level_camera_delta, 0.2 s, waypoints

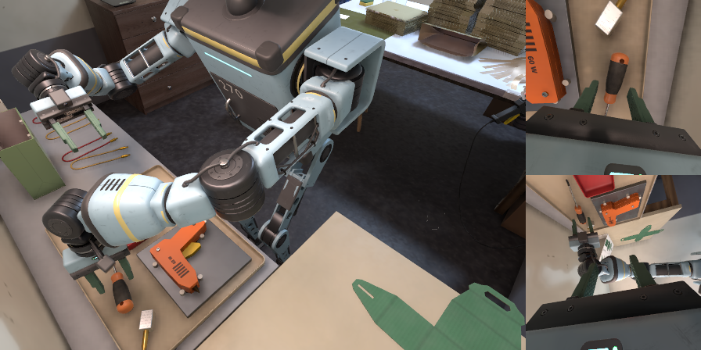R -396 443 543, 62 50 -61, 70 -1 71, 56. L -327 657 307, 10 98 -16, -85 0 -53, 52. Base. Camera 712, 1 71 70, 100 -1 0

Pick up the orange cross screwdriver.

R501500501499500500500 L498535500501500501500 B500500500
